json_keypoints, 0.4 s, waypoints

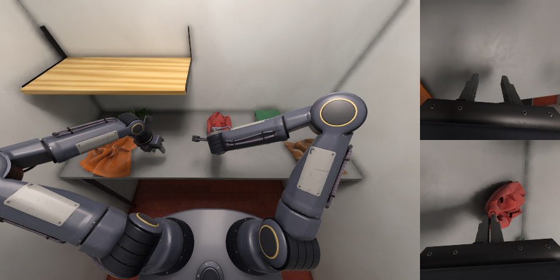R 490 -29 913, 67 0 -74, 74 -1 67, 2. L 435 256 888, 15 -12 -98, -18 -98 9, 41. Base. Head 0 52. Camera 48 1 1469, 61 0 -79, 0 -100 0
{"right": {"points": [409.6, -28.0, 1001.9, 481.9, -28.4, 905.5, 498.6, -28.6, 920.6]}, "left": {"points": [416.1, 270.4, 1005.9, 429.3, 226.1, 891.0, 440.1, 286.2, 885.4]}, "base": [0.0, 0.0, 0.000], "head": [0.000, 0.908]}

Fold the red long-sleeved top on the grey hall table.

{"right": {"points": [380.6, -25.5, 979.8, 445.6, -26.1, 878.4, 461.5, -26.3, 890.6]}, "left": {"points": [416.1, 270.6, 1005.8, 429.4, 226.2, 891.0, 440.1, 286.3, 885.4]}, "base": [0.0, -0.1, 0.000], "head": [0.002, 0.906]}
